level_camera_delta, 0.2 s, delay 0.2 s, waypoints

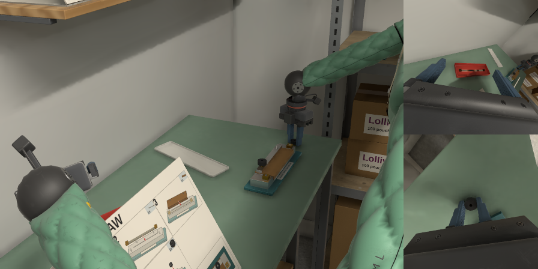R 301 746 1539, 0 100 0, 64 0 -77, 27. L -280 455 800, -20 38 90, 93 -22 30, 110. Base. Camera 1584, -1 42 91, 100 3 0

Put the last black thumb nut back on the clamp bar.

R500470500500502501496 L501501499500500500500 B500500500
